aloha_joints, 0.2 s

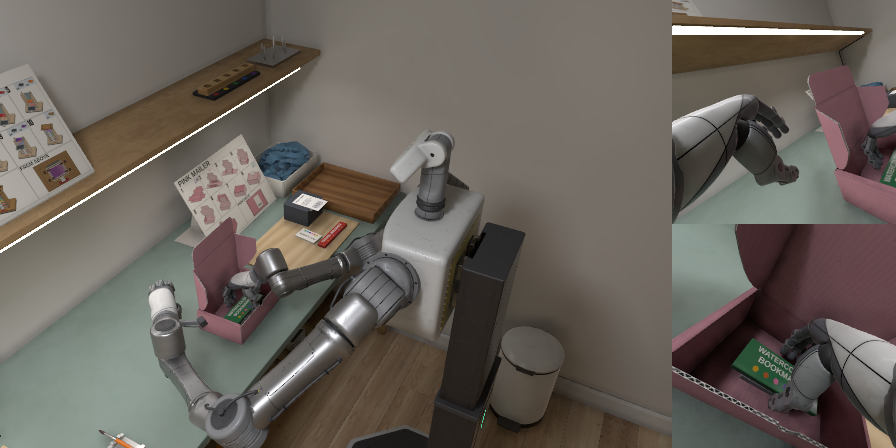R joints 33 12 -55 94 1 -82 63, 617 13 854, 1 0 -100, 100 3 1, 69, tips 12 8 134, 25 93 135, 6 93 136, -11 93 132. L joints 27 57 -43 89 -31 15 105, 684 227 1013, 34 -58 -74, -69 38 -61, 56, tips 13 -15 134, 24 -87 136, 7 -87 135, -12 -88 131. Torso joints 812. Base. Camera -267 1144 2171, 36 -73 -58, -89 -46 2
[0.476, 0.997, -0.756, 1.556, -0.536, 0.268, 1.833, 0.54, 0.013, -0.015, 0.134, 0.024, -0.087, 0.136, 0.007, -0.087, 0.135, -0.012, -0.088, 0.131, 0.574, 0.212, -0.952, 1.640, 0.012, -1.439, 1.097, 0.67, 0.012, 0.008, 0.134, 0.025, 0.093, 0.135, 0.006, 0.093, 0.136, -0.011, 0.093, 0.132, 0.812, 0.000, 0.000, 0.000]

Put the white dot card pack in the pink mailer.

[0.476, 0.996, -0.755, 1.556, -0.536, 0.268, 1.832, 0.54, 0.013, -0.014, 0.134, 0.025, -0.087, 0.136, 0.007, -0.087, 0.135, -0.012, -0.088, 0.131, 0.581, 0.212, -0.943, 1.669, 0.019, -1.472, 1.089, 0.66, 0.012, 0.008, 0.134, 0.025, 0.092, 0.135, 0.006, 0.092, 0.136, -0.011, 0.093, 0.132, 0.812, 0.000, 0.000, 0.000]
